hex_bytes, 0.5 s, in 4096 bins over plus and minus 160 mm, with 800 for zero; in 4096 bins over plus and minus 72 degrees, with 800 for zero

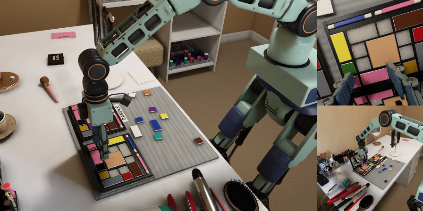R -143 673 666, 0 100 0, 42 0 -91, 64. Base. Camera 732, 3 61 79, 100 -5 0

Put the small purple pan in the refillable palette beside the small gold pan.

C7D52078A7FF7FF859887800800800
